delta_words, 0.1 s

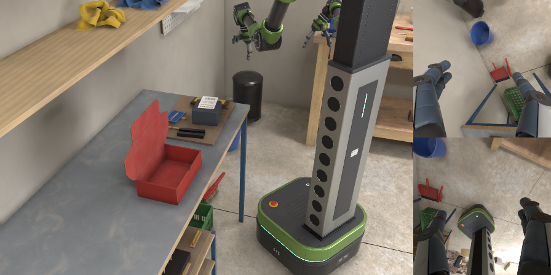R 619 902 2304, 0 100 0, 100 0 8, 126, tips 0 -75 146, 12 74 147, -12 74 147. L 172 857 2149, -13 86 49, 51 48 -71, 111, tips 0 65 146, 12 -63 147, -12 -63 147. Base. Camera 1026, -1 55 83, 100 2 0

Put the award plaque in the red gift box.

R right 0 tipaway 0 L left 54 down 12 near 44 cw 7 tipleft 7 close 8t500497500i500502500m500502500 B500500500
